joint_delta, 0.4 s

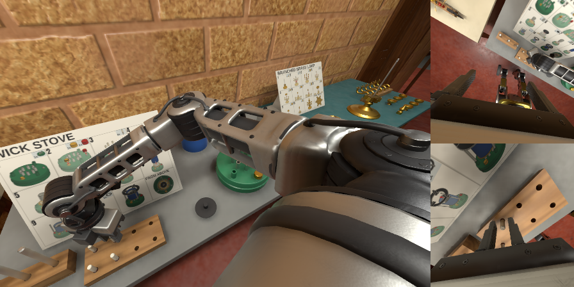R joints 80 8 -107 81 -98 71 126, 423 16 48, 0 0 -100, -76 -65 0, 26. L joints 137 44 -105 95 125 -105 52, 393 209 456, 0 0 -100, 0 -100 0, 110. Torso joints 439. Base. Head -46 41. Camera 99 -60 541, 52 -54 -66, -72 -70 0

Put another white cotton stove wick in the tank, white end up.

R500500500500500500500474 B500500500 E500500
